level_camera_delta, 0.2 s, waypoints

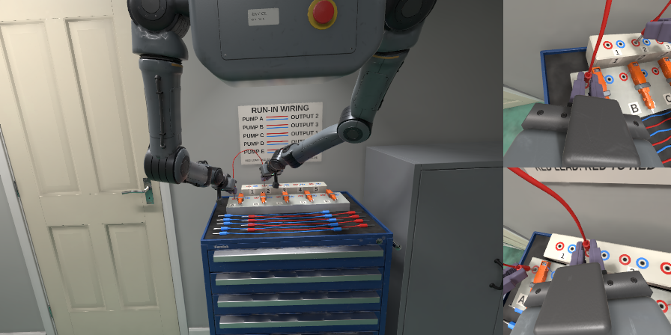R 50 341 1204, -28 58 77, 94 0 35, 13. L -107 377 1130, 29 57 77, 94 -1 -35, 13. Base. Camera 463, -1 23 97, 100 5 0

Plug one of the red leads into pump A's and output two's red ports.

R500503499500500500487 L499503500499500500487 B500500500
